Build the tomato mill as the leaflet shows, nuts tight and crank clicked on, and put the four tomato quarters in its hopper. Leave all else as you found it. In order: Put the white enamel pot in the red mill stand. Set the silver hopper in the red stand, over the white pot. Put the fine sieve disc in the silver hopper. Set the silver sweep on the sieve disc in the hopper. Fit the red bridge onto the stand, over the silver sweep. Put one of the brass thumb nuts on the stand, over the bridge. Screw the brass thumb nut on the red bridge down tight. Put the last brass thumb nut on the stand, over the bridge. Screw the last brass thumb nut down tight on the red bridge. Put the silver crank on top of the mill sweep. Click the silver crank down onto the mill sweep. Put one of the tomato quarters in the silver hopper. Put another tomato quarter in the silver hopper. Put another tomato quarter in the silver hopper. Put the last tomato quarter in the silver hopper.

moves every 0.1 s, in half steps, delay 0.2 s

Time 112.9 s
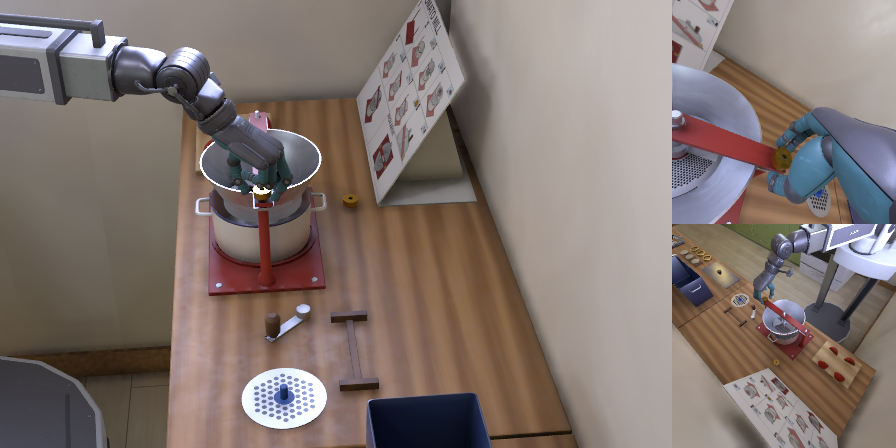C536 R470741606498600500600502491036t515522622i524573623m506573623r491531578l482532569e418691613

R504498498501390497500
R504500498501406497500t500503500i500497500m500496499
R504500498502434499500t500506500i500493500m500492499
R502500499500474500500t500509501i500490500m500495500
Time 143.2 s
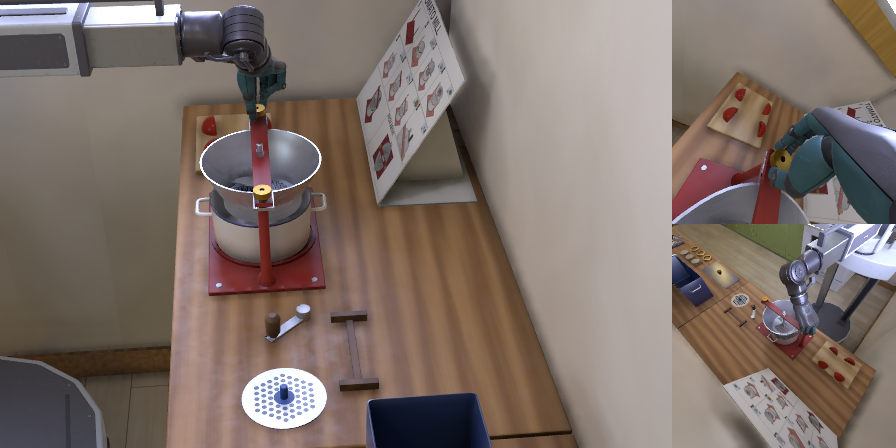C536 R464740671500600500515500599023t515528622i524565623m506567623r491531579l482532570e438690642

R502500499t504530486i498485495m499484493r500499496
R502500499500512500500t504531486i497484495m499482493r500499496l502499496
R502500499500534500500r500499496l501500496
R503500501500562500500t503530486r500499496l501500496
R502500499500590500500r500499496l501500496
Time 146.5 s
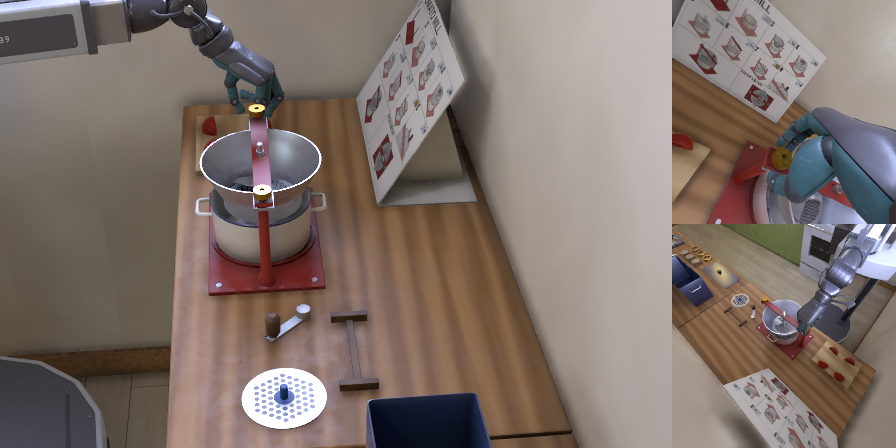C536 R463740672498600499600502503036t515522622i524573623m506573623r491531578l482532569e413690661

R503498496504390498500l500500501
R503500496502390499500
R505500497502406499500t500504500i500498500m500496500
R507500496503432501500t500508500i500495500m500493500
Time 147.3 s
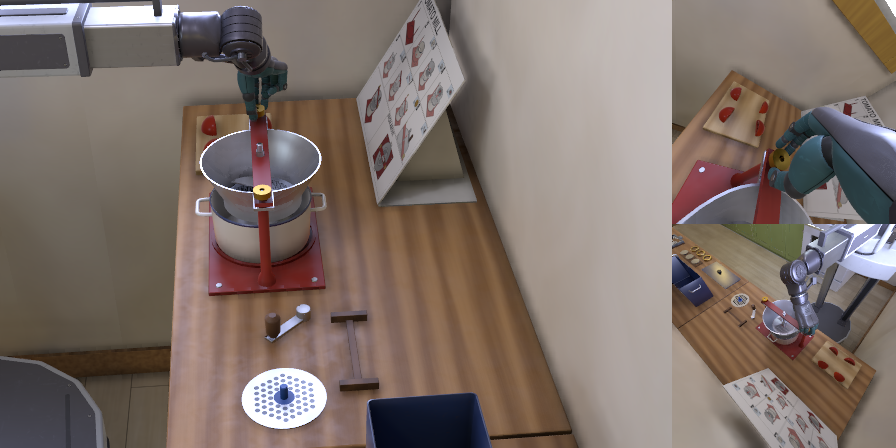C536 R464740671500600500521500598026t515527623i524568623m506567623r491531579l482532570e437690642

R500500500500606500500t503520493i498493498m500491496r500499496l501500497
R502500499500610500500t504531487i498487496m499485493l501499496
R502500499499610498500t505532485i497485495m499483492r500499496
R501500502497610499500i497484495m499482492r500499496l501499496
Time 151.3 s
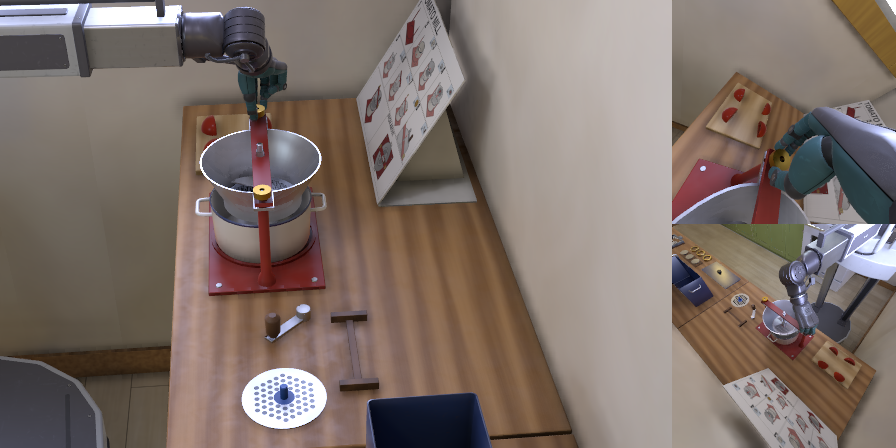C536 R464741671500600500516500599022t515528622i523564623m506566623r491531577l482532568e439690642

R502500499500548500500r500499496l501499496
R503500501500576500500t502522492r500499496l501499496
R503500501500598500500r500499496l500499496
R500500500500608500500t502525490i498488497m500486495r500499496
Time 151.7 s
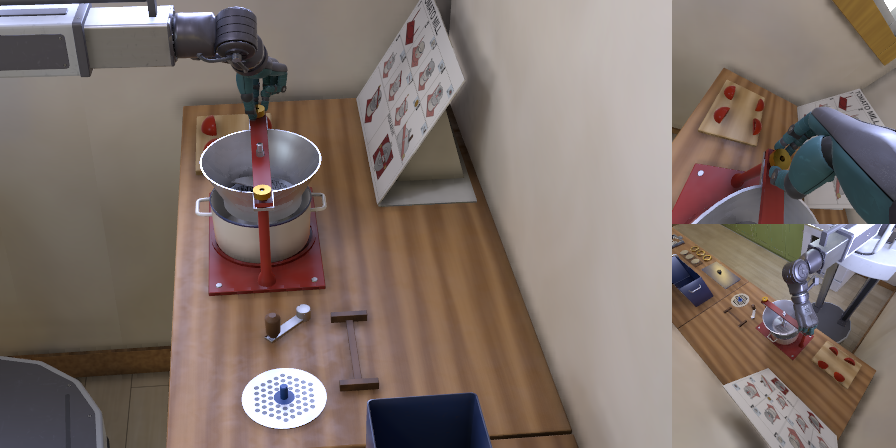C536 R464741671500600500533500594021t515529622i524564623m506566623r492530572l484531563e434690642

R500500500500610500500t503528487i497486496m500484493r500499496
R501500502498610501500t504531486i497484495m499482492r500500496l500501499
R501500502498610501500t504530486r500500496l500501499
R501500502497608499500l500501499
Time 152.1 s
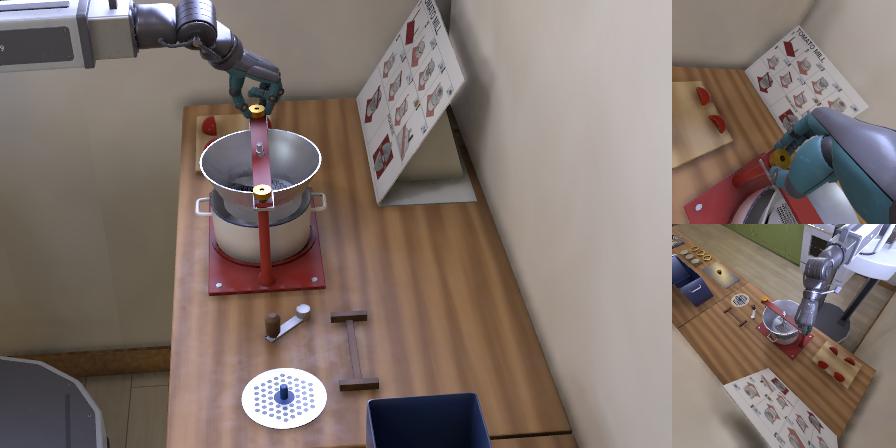C536 R464741671499600501590501543020t514529621i524564623m507566623r492528568l483530559e417690652

R503500501497610499500r500500497
R502500499498610501500
R502500499498610501500
R502500499499610503500
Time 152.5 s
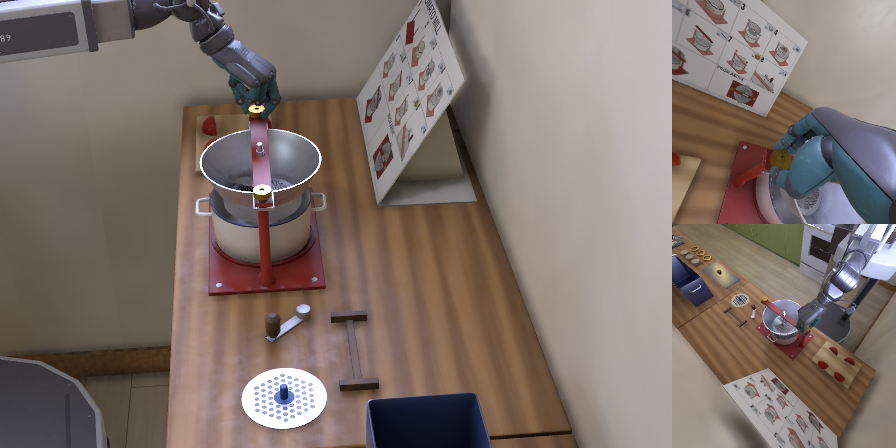C536 R464741671499600501592501462020t514530621i524564623m505566623r492528565l483531557e414690670

R502500499499610503500t503523491i498488497m500486495
R502500499497610504500t501508497i499496499m500495498r500500499
R503500501498608505500t500499500i500501500m500501500r500500501
R501500502500588504500r500500501
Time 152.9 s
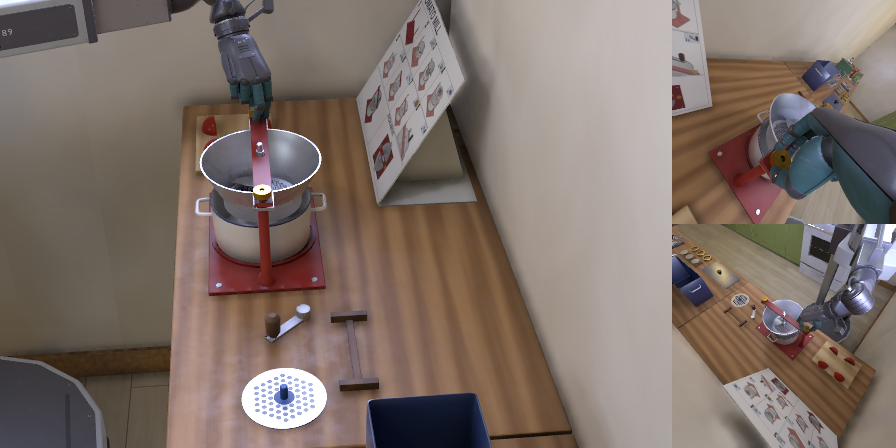C536 R464741671501600501534501406020t514530621i524564623m505566623r492528565l483531556e428690686

R500500500500558504500t500499500m500500499r500500499
R500500500500504504500i499500500m500500499r500500499
R500500500501452502500t500497500i500502500m500502500
R498500501500416500500t501493500i500507500m501506500r500500503l500500503
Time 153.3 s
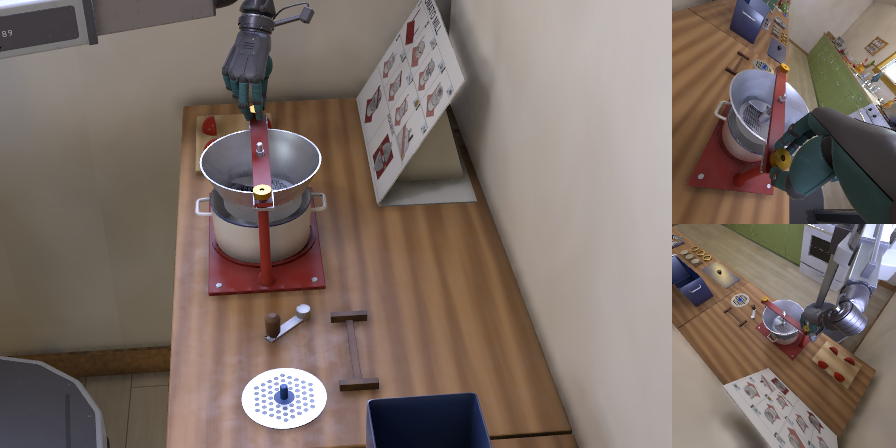C536 R465741671500600500470500405024t514528622i524566623m505568623r492528565l483531557e446690689

R500500500500398500500t501494500i500508499m501506500l500500505
R500500500500390500500i500505500m501503500r499502508l499501510
R499498498500388500500i500501500m501500500r499502507l500500506
R499498498502390499500r499501505
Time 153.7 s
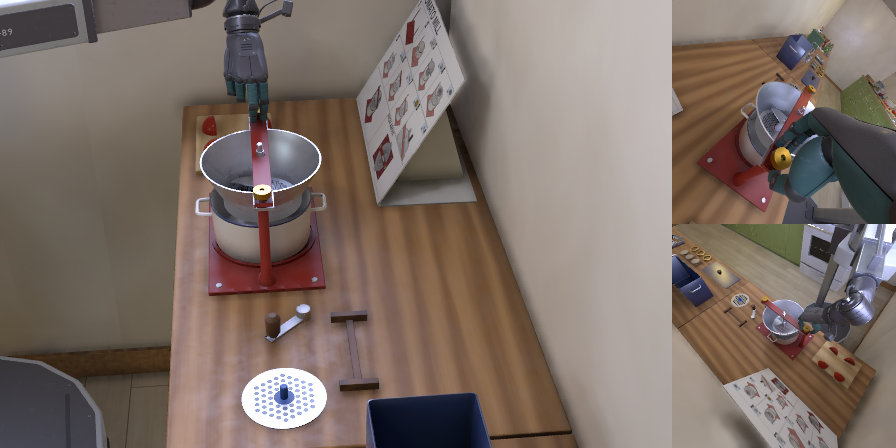C536 R464741671499600500524500403035t514523621i524572623m505574623r492528567l483531559e432690687

R501500497501390497500r500501503l500500505
R501500497501390497500t500500501r500501503l500501505
R501500497502390499500
R501498497502388499500r500501502
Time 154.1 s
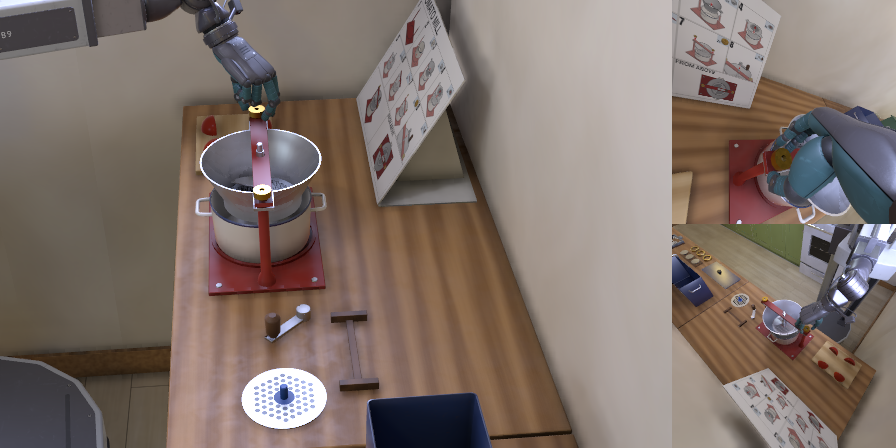C536 R464741671498600500588501453037t515522621i524574623m506574623r491530575l482531566e415690673

R502498495501390497500l500501502
R503498496504390498500
R504500498504388500500
R504500498502388499500
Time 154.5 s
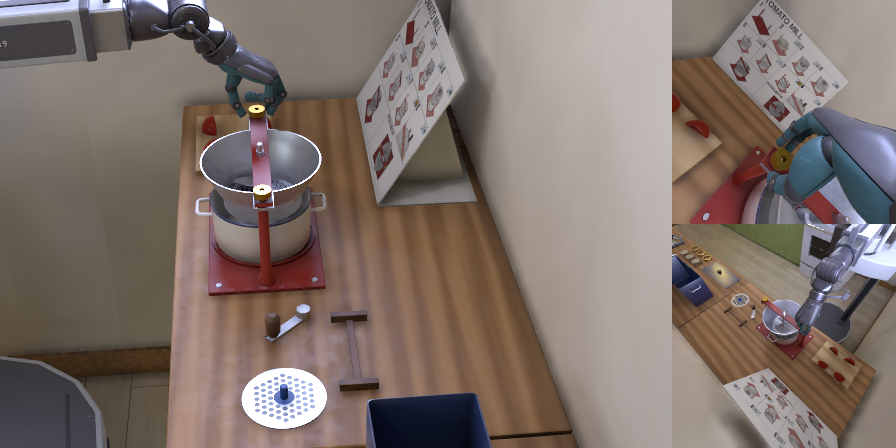C536 R464741671499600499594502534037t515522622i524573623m506574623r492532578l482532570e415690655

R503500496502394499500t500503500i500499500m500498500
R503498496503420501500t500506500i500496500m500495500
R504500498503452501500t500509500i500492500m500492500
R502500499501498502500t500505500i500490500m500495500
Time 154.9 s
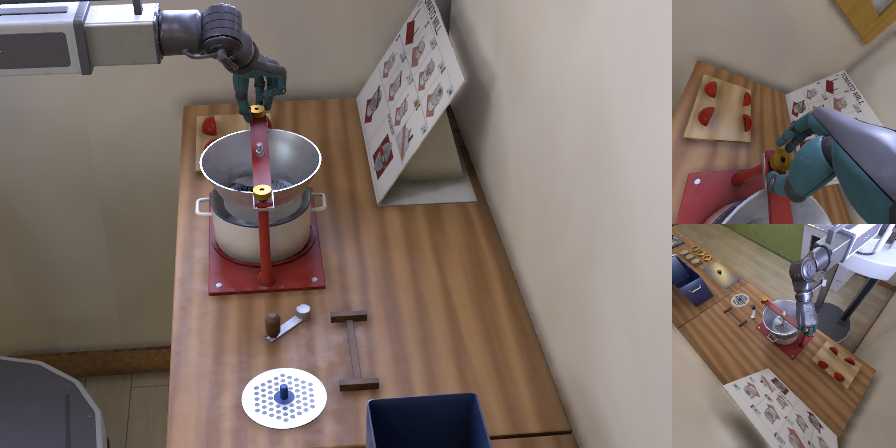C536 R464741671500600499539501592036t515522622i524573623m506573623r492532579l482532571e432690643

R502500499501540502500t500500499i500495500m500495500
R500500500501574502500t501502499i499499500m500499500
R500500500498598501500t503515496i498495499m500494498r500499497l501500499
R500500500500608500500t504527490i498488497m499488495r500499496l501499496
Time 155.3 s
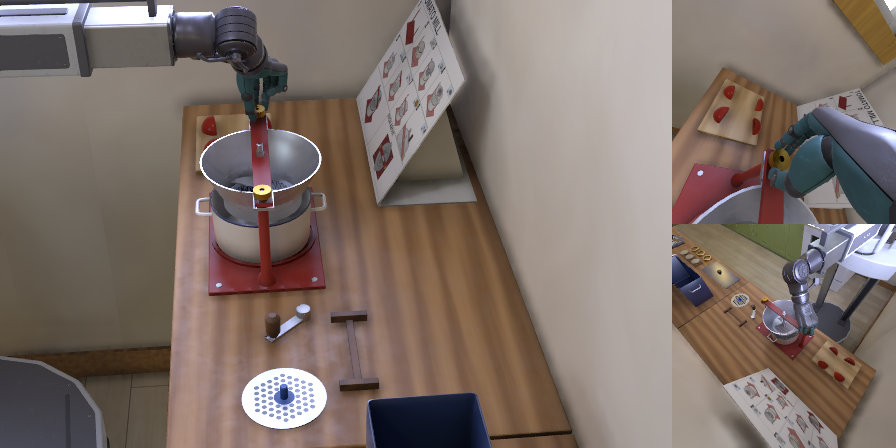C536 R464741671500600500534500594024t514527623i525566623m506567623r492532579l482532571e434690642

R501500502499610498500t505534484i498484495m499483492l502499496
R503500501499610498500t505532485i498484495r500499496l502499496
R503500501499610498500t505532485i497484495m499482492r500499496l502499496
R503498501497610499500r500499496l501499496
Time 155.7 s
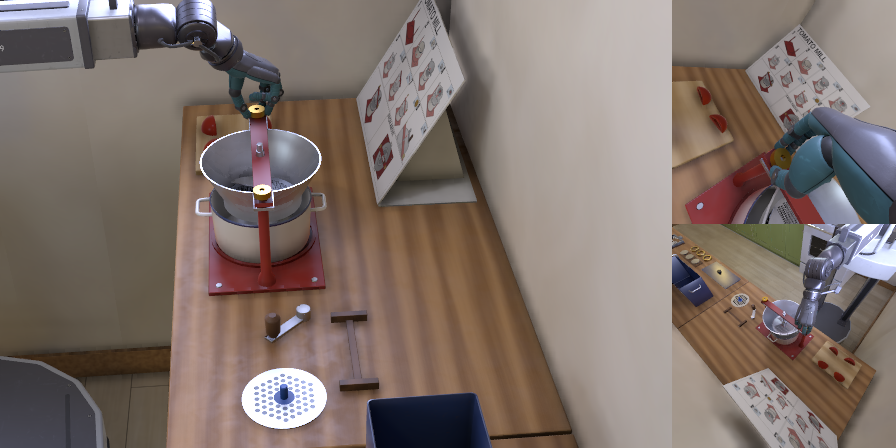C536 R464741671498600500590502543020t514530622i524564623m506566623r492531576l483531567e417690652

R503498501498610501500r500499496l501499496
R504500500498610501500t505531486i498483495r500499496l501500496
R504500498497610499500r500499496
R502498499498612501500t504531486r500499496l500500498
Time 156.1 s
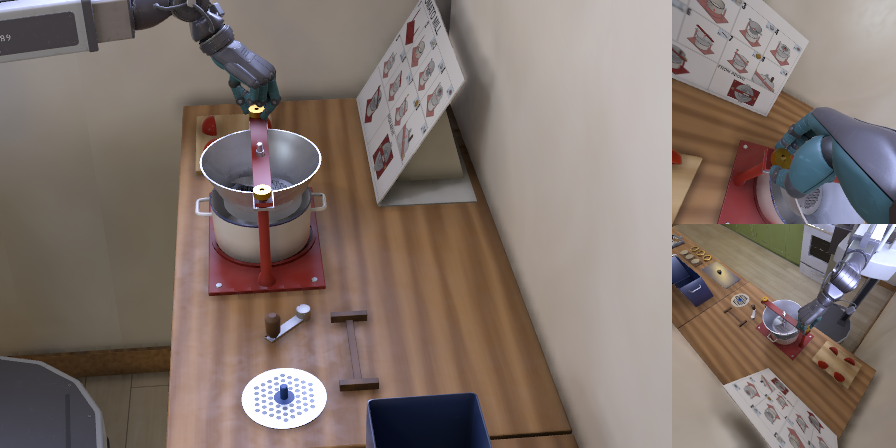C536 R464741671499600501592502462020t515531622i523565623m505566623r492530572l484530562e414690670

R502498499499612503500t503524491i498487497m501486495l500500499
R502500499497610504500t500508497i499495499m500495498r500501500l500500501
R502498499497606504500t499500500i499500500m499500500r500501502
R502498499499588503500t500499500i500501500m499501500
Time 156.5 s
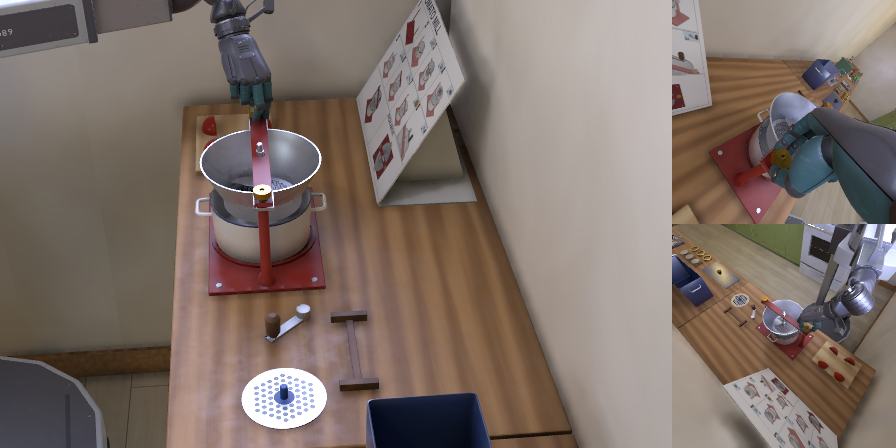C536 R464741671500600501533501406020t515530622i524565623m505566623r492529568l484530559e428690686

R502500499499556503500r500500501
R499500498499502503500t500499500i500500499m500500499
R500500500501452502500t500497499i500502499m500502499
R500500500500416500500t500492499i500507499m500507499r500500502l500500503
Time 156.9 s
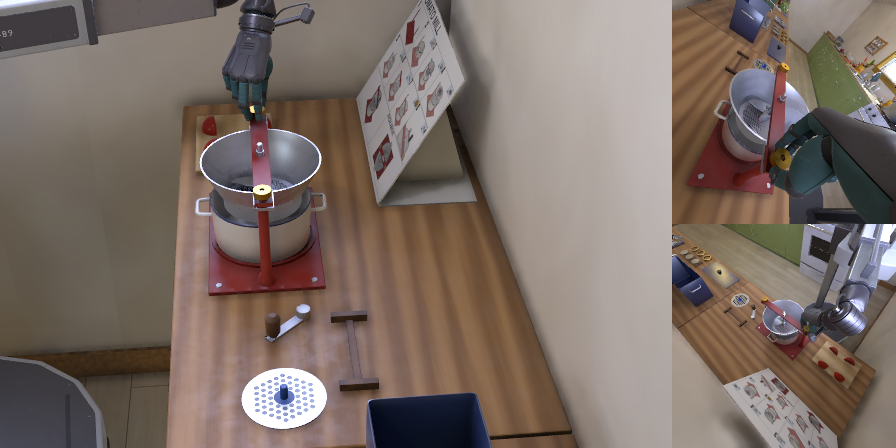C536 R465741671500600500470500404024t514528622i524567623m505569623r492529570l484530560e446690690

R500500500500396500500i500509500m501506500r499501503
R499498498500390500500t500496500i500505500m501503500r499501506l499501507
R500498500502390499500i500500501m501499501r500501503
R502500499501390497500r500501503
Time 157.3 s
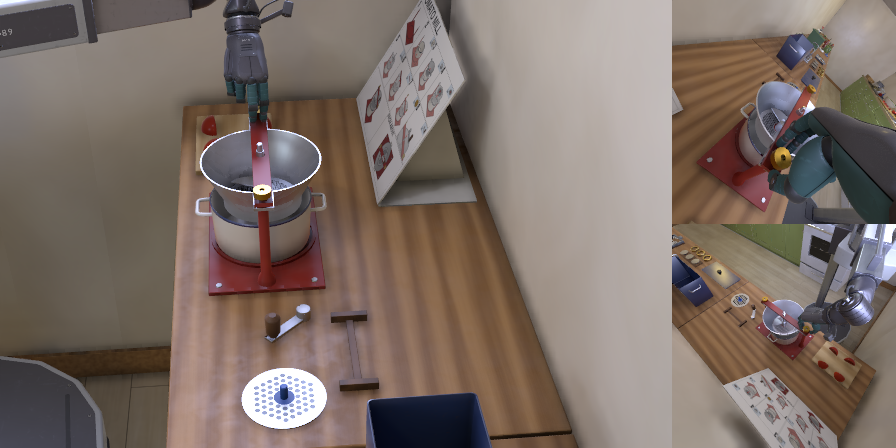C536 R464741671499600500525500403036t515522621i524573622m505574622r492530572l484530562e432690687

R501500497501388497500m501499500r500501502l500501503
R499498498501388497500t501501501i500499500
R501498497501390497500l500501502
R503498496503390496500l500501502
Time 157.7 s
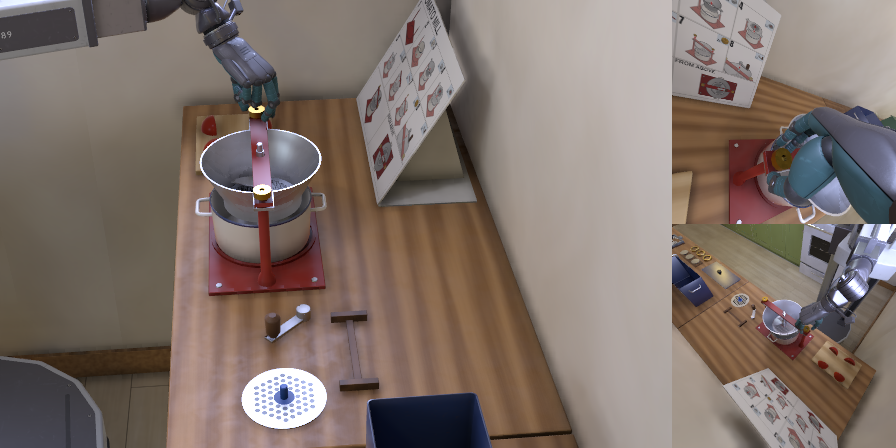C536 R464741671498600500588502453037t514521621i524574623m506573623r492531577l483531567e415690673

R503498496504390498500
R503498496502390499500l500501502
R503498496502390499500
R504498495504388498500
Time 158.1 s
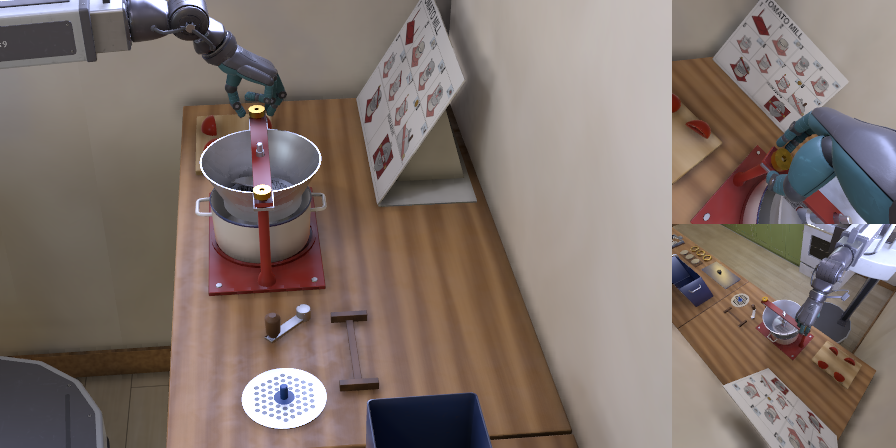C536 R464741671498600499594502534036t515522622i524573623m506573623r491531578l482532569e415690655

R505500497504394498500t500502500i500497500m500498500l500500501
R504500498503420501500t500506500i500494500m500495500
R504500498501448502500i500494500m500492500
R504500498500474500500t500505500i500494500m500495500
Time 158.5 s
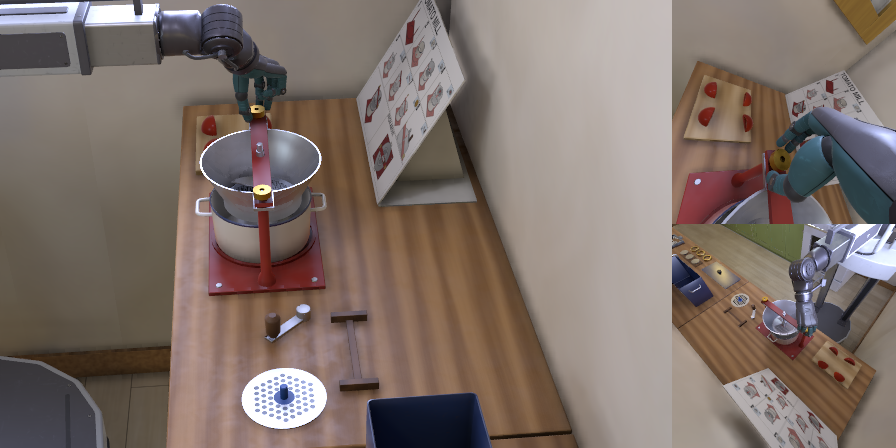C536 R464741671500600499539501592035t515522622i524572623m506573623r491532578l482532570e432690643

R502500499t499500500i500494500m500495500
Rt499505498i500497499m500498499
R502500499501500502500t501517494i499493498m499493497r500499496l501500498
Rt502527490i498489497m499488495l501499496
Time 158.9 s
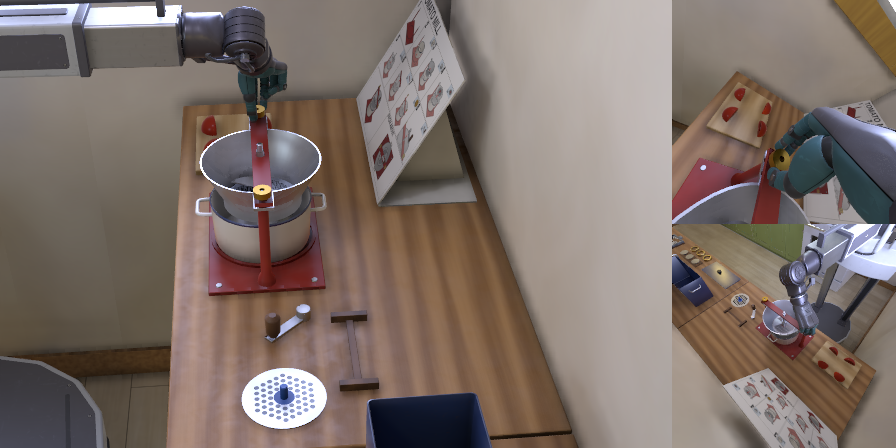C536 R464741671500600500516500599024t516526623i524565623m506566623r491531578l482532570e438690642

R502500499500504500500t503530487i498486496m499486494r500499496l502499496
R502500499500522500500t503531486i498485495m500485493r500499496l502499496
R503500501500548500500r500499496l502500496
R503500501500576500500r500499496l501499496
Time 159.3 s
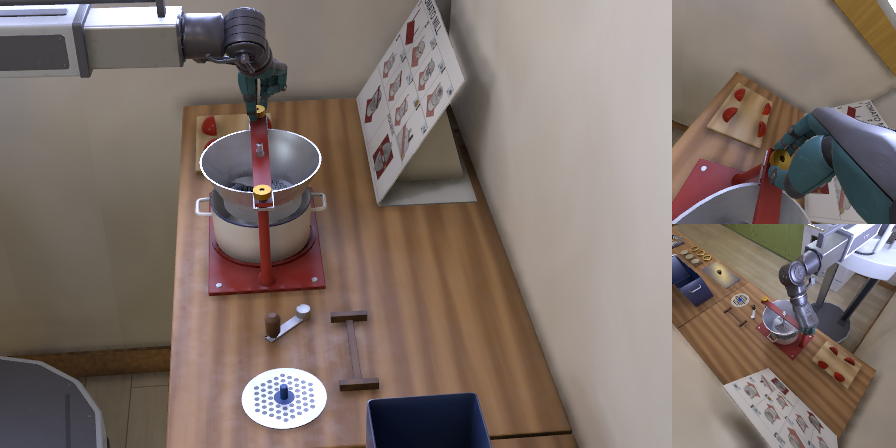C536 R464741671499600500517500599020t516529622i524564623m506565622r492531575l483531567e438691642

R502500499500598500500r500499496l501499496
R500500500500608500500r500499496l500499496
R501500502499610498500r500499496
R501500502497610499500m498484493r500499496
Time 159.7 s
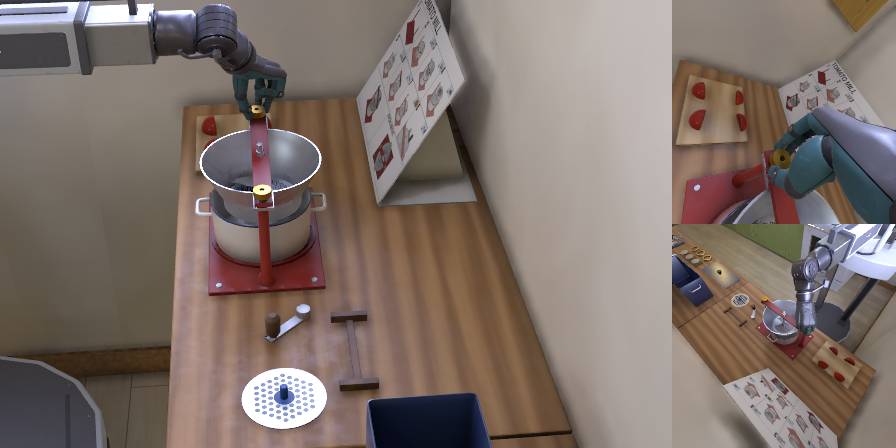C536 R464741671499600500565501576020t516529622i524563622m507565622r492529571l484530561e425691646

R501500502498608501500r500500496l500501499
R503500501498608501500
R503500501497610499500
R502500499497612499500t505529487m500483493r500500497l501501499
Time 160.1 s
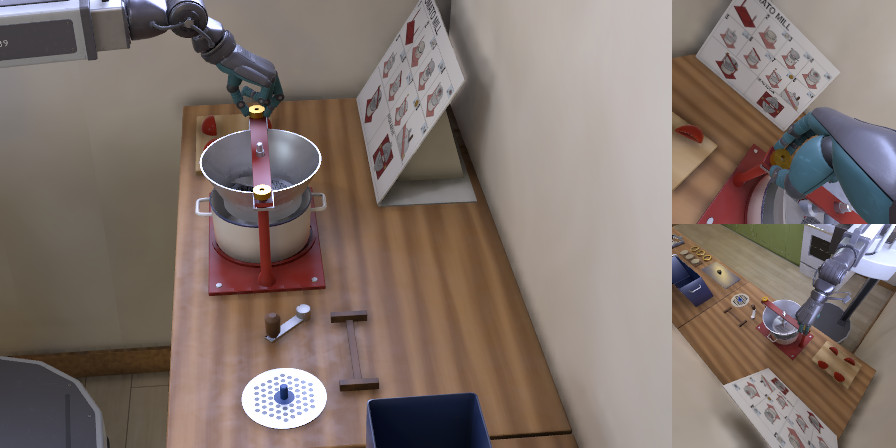C536 R464741671498600501600502503019t515530621i524563622m506566622r492528567l483530558e413690661

R502500499498610501500
R502500499499610503500
R502500499497610504500t503522491i498488497m499487495
R502500499497610504500t501508498i499496499m499496499r499500500l500500501
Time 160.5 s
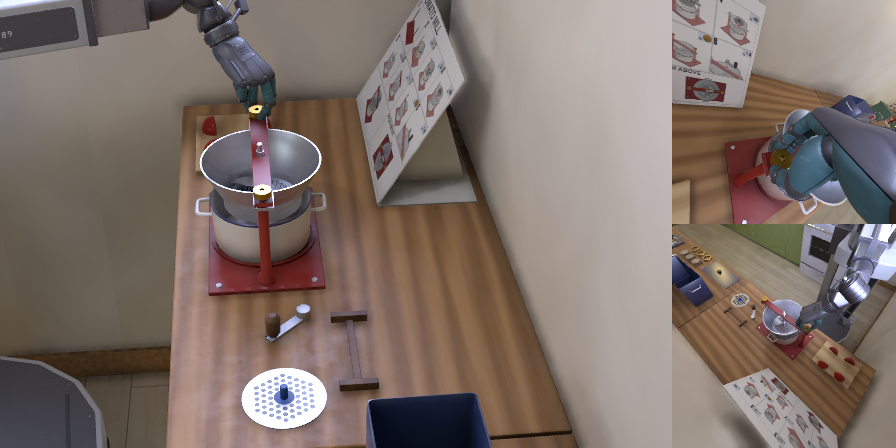C536 R464741671500600501569501427020t515530621i524564622m506566622r492529565l483531556e419691679

R502500499499608503500t499500500i500501500m500501500r500500501
R500500500500588504500t500499500
R500500500500558504500m500501500
R500500500499504503500t501499500i499500500
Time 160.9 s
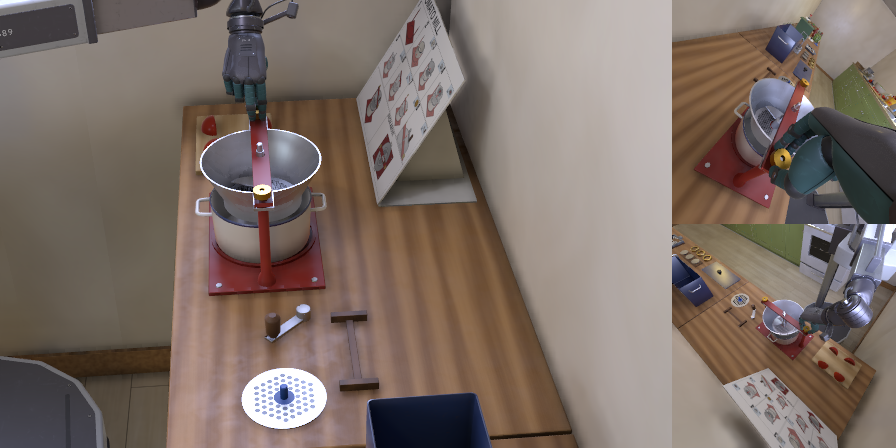C536 R465741671501600500493500400022t515529622i524565623m506567623r492529565l483531556e439690689

R500500500499450503500t500497500i500502500m500502500
R500500500501416502500t500493500i500507500m500506500r500500503l500500502
R500500500500398500500t500494500i500508500r500500505l500499506
R500498500500390500500i499506500m500503500r499502509l499500506
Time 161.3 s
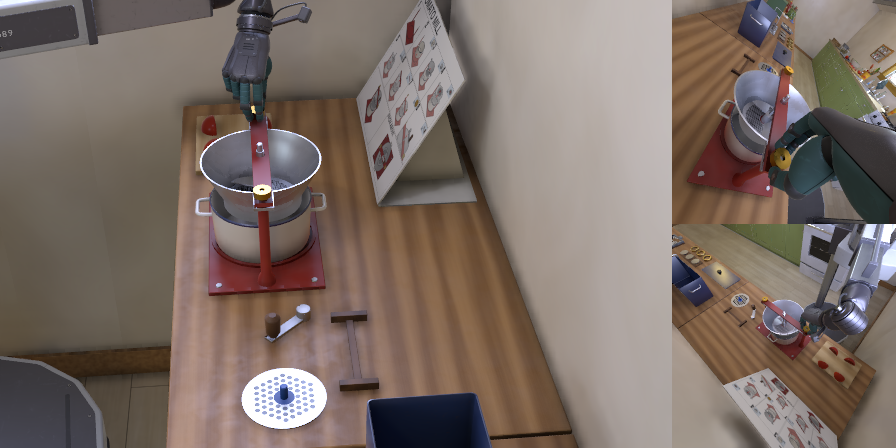C536 R464741671500600500487500401026t515527622i524567623m506569623r492529566l483531557e441691690

R500498500500388500500t500499500i499501500m500499500l499501509
R499500498502388499500m500499500r499502506l499501507
R498500496501388497500l500501506
R501498497501388497500r500501502l500501502
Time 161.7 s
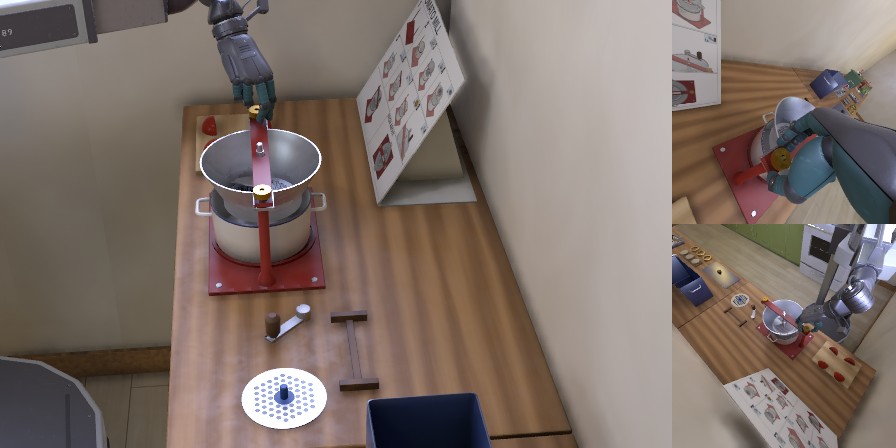C536 R464741672498600500562501421037t515522622i524574623m506574623r492530574l482531564e422690682

R501498497502390499500l500501502
R501498497502390499500
R503500496501390497500
R504500495503390496500l500500501
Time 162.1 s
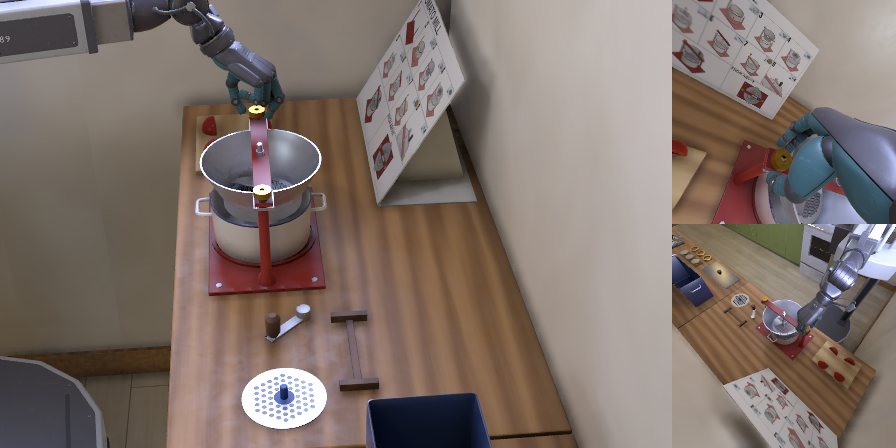C536 R464741672498600500600502494036t515522622i523573623m506573623r491531578l482532569e413690663

R503498496504390498500l500500501
R503498496503388501500
R503500496503392501500t500501500i500499500m500498500
R505500497503418501500t500505500i500496500m500494500
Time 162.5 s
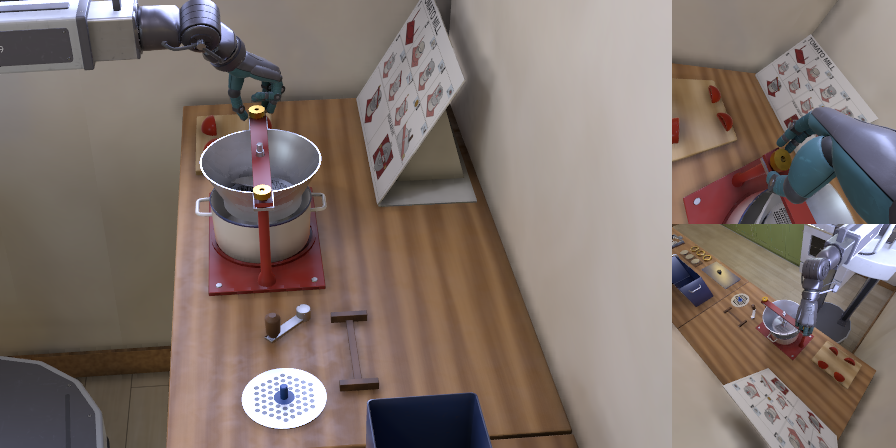C536 R464741671499600499572501569036t515522622i523573623m506573623r491532578l482532570e422690647

R504500498503452501500t500508500i500492500m500491500
R501500497501498502500t500510500i500490500m500495500
R502500499500540500500t500501500i500495500m500495500
R500500500500574500500m500498500
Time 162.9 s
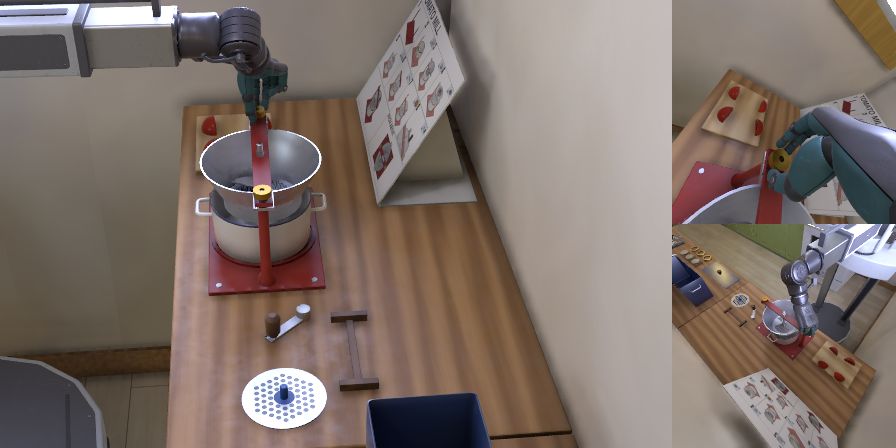C536 R464741671500600500520500598028t515526622i523569623m506568623r491532578l482532570e437691642

R500502500500598500500t502512496i499495499m500492497r500499498l501500499
R502502499498608501500t503525491i498488497m499486494r500499496l501499496
R502500499498610501500t504532486i498483495m499482492l502499496
R502500499499610498500m499482492r500499496l502499496
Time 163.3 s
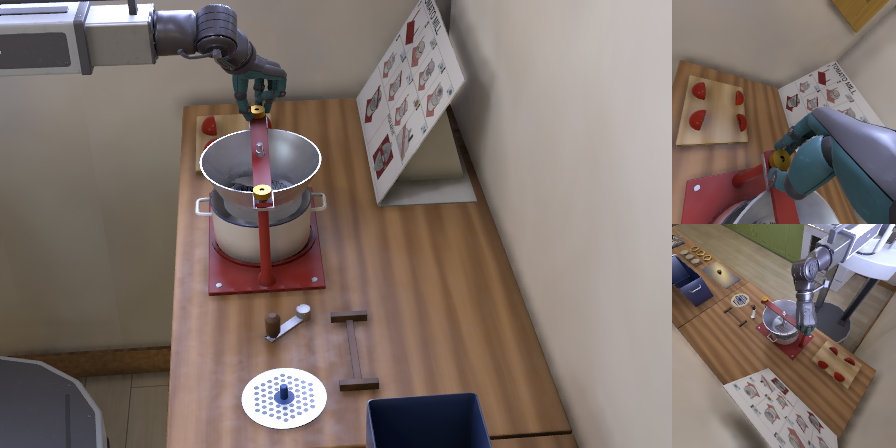C536 R464741671499600500565501576023t515527622i524565623m506566624r491531578l482532570e425691646

R500500500499610498500i497483495m499481492r500499496l502500496
R501500502497610499500i497484495r500499496l501499496
R503500501497610499500r500499496l501499496
R502500499498610501500r500499496l500499496
